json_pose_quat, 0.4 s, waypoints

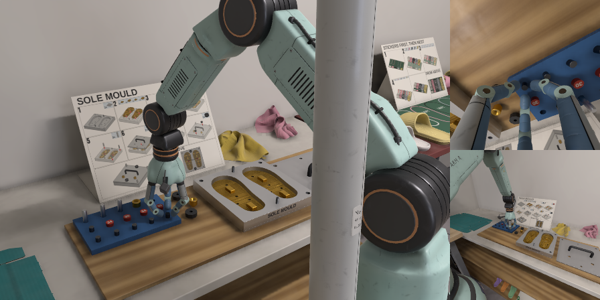R 506 116 51, 1 0 -100, 87 50 1, 21, tips 0 -18 147, 16 9 147, -16 9 146. Base. Camera -297 527 657, 73 -53 -44, -58 -82 3
{"arm": {"position": [0.506, 0.116, 0.051], "rotation": [0.004, 0.501, 0.865, 0.003], "gripper": 0.021, "thumb": [0.000, -0.018, 0.147], "index": [0.016, 0.009, 0.147], "middle": [-0.016, 0.009, 0.146]}, "base": [0.000, 0.000, 0.000]}

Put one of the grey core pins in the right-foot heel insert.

{"arm": {"position": [0.506, 0.116, 0.041], "rotation": [0.000, 0.501, 0.866, 0.006], "gripper": 0.009, "thumb": [0.000, -0.010, 0.147], "index": [0.011, 0.006, 0.147], "middle": [-0.010, 0.006, 0.147]}}
